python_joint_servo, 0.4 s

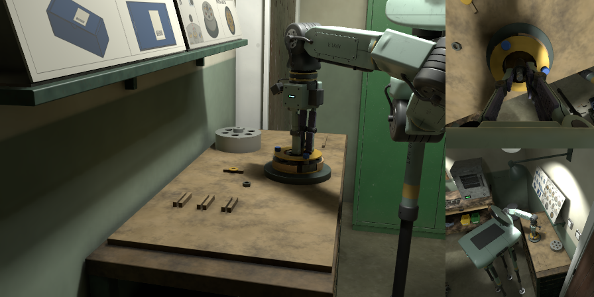R joints -64 111 60 136 54 94 -19, 495 -63 945, 0 0 -100, -87 -50 0, 24. Torso joints 583. Camera 997 931 1244, -29 -92 -27, -95 30 -1
arm.servo_j([-1.113, 1.939, 1.050, 2.374, 0.947, 1.639, -0.327])
arm.gripper.move(0.024)
torso.move(0.583)

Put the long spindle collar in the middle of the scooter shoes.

arm.servo_j([-1.113, 1.938, 1.052, 2.375, 0.949, 1.638, -0.327])
arm.gripper.move(0.039)
